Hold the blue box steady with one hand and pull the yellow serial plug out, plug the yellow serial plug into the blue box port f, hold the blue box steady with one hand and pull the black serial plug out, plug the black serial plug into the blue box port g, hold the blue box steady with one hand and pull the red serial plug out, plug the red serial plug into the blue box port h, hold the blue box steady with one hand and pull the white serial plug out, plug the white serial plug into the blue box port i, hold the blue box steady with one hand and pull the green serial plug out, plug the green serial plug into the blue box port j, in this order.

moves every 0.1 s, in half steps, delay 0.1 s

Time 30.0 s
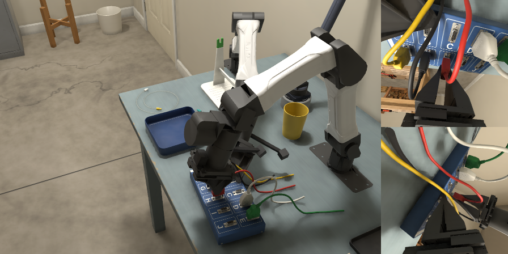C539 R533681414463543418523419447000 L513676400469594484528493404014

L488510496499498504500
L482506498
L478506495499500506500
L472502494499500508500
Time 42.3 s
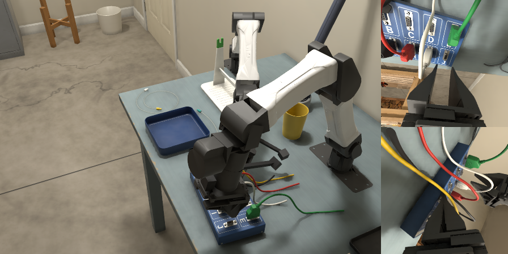C539 R533681414463543418523418447000 L525671382482598489528494404030

L531500508
hold
L498498500
hold
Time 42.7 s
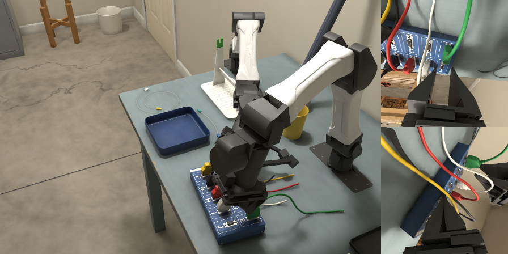C539 R533681414463543418523418447000 L531671384481598489526494404030

L494498497
L500504500
L508514501499502504500
L514522504
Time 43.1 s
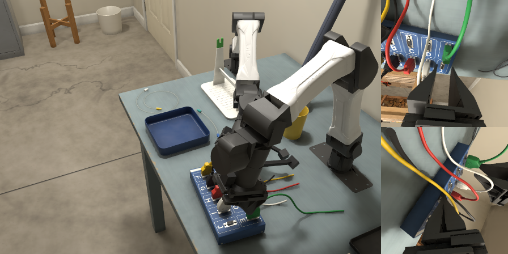C539 R533681414463543418523418447000 L532672384480597489526494404030

L512526502
L504526499
L496526498
L493520495
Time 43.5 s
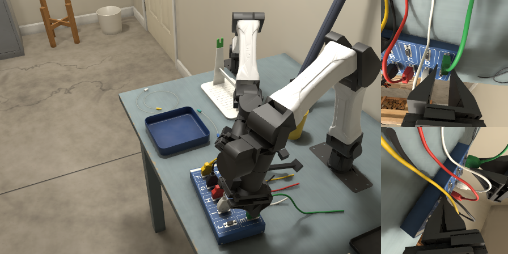C539 R533681414463543418523418447000 L535676385481598489526495404030

L491512495
hold
hold
L492500497499502504470
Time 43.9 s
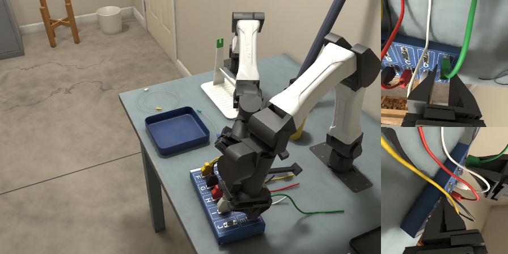C539 R533681414463543418523418447000 L534678384480597489526494404030

hold
L496500499
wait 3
L498490500
L500482500
L500472502
L500466502
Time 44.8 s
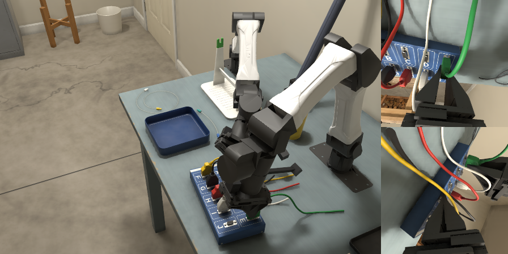C539 R533681414463543418523418447000 L534678384479597489526494404014

L500460502
L498458502
L492464501
L484472502504500497500
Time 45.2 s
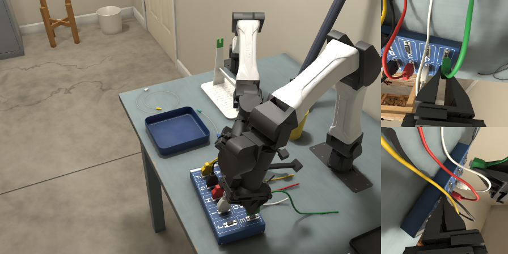C539 R533681414463543418523418447000 L533673384477597487526494404014

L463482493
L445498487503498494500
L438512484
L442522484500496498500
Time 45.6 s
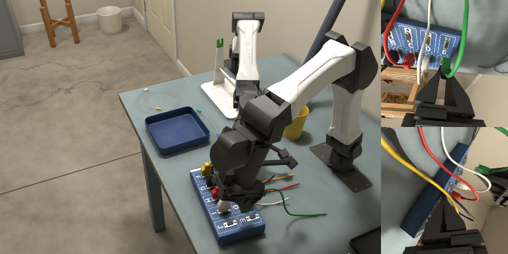C539 R533681414463543418523418447000 L526670382477597488525494403014

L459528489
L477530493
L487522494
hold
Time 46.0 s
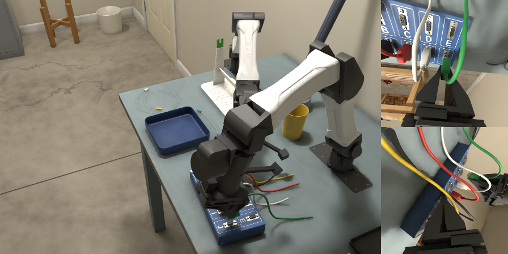C539 R532681414463543418523418447000 L520674380479597489526495403014

hold
hold
L496502498497498508500
L496500498496498514500
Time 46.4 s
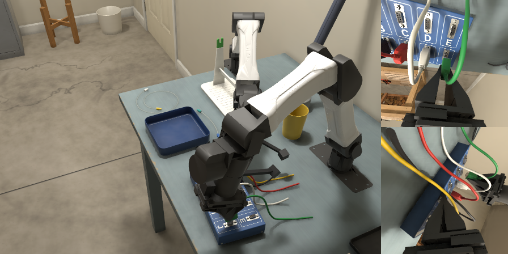C539 R532681414463543418523418447000 L519674380478597488526494404014

L496496498495498520500
L490492497493498523500
L484494496493498525500
L484494496493500525500
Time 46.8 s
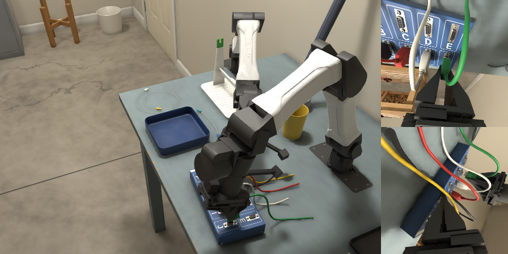C539 R532681414463543418523418447000 L521675381473595487527494404014

L483494494
L483494494
L483496494
L488500496499500508500
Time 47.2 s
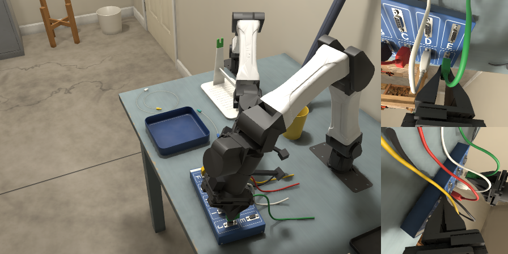C539 R532681414463543418523418447000 L520675380466593484527494404014

L492502499
L494504499
hold
hold
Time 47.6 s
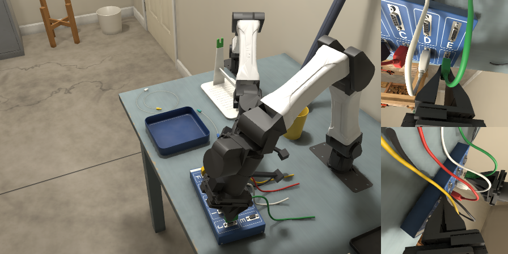C539 R532681414463543418523418447000 L520676380465593484527494404014

hold
hold
L496502499
L498508500
L494510501
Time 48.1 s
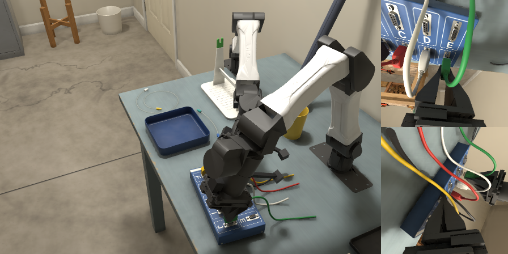C539 R532681414463543418523418447000 L520676380465592484527494404014

L488512502501500504500
L483508504501500504500
L480506499501500506500
L476502497501500508500
L474502495
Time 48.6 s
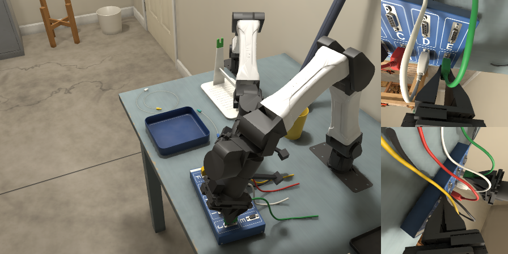C539 R533681414463543418523418447000 L519677380465592484527494404014

L485506494499498508500
L497514496499498504500
L499520496
L498526498
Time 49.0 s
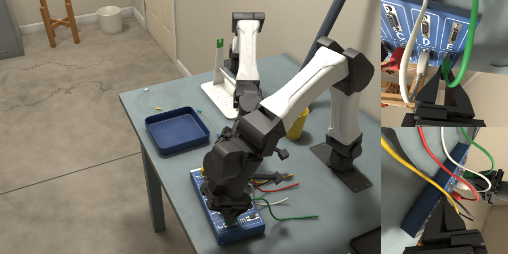C539 R532681414463543418523418447000 L520678380465592484528494404014

L496526498
hold
L494508499
L494496499
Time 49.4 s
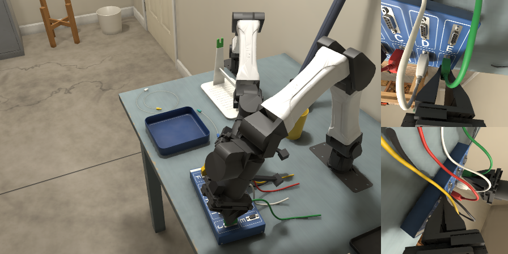C539 R532681414463543418523418447000 L520679380464592484528494404014

L496494499
hold
hold
R508656610578490504500 L496498499500500500516
R505620583562492504500 L496494499
